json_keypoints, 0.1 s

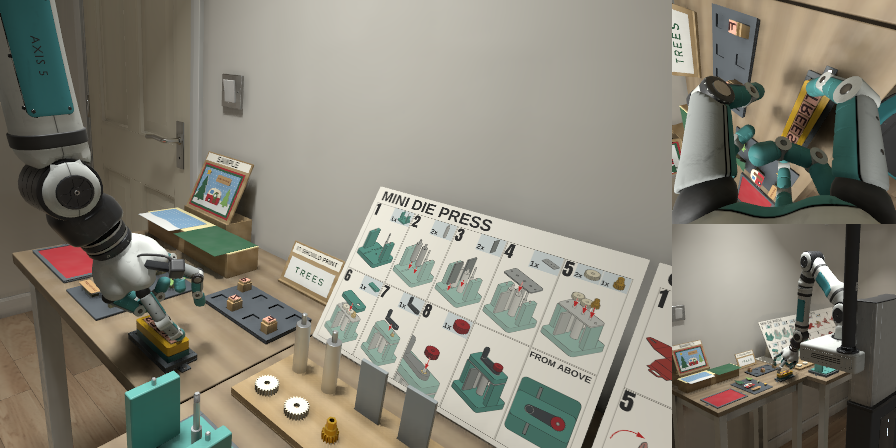R 550 -103 67, 53 -1 -85, -68 59 -43, 66, tips 0 -49 146, 51 -17 147, -13 -17 93, -31 43 147, -46 -15 146. Base. Camera 249 -661 425, 74 60 -30, 65 -75 11
{"arm": {"points": [487.0, -102.0, 168.8, 579.7, -128.3, 85.3, 520.7, -77.0, 48.4], "thumb": [0.0, -49.0, 146.2], "index": [50.7, -16.6, 146.6], "middle": [-12.7, -16.8, 93.3], "ring": [-31.4, 43.4, 146.6], "little": [-46.2, -14.9, 146.2]}, "base": [0.0, 0.0, 0.000]}

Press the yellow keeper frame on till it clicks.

{"arm": {"points": [486.7, -101.8, 167.4, 579.4, -128.0, 83.9, 520.5, -76.9, 47.0], "thumb": [0.0, -48.9, 146.2], "index": [50.2, -16.5, 146.6], "middle": [-12.8, -16.8, 93.1], "ring": [-31.0, 43.1, 146.7], "little": [-46.3, -15.0, 146.1]}, "base": [0.0, -0.3, 0.000]}
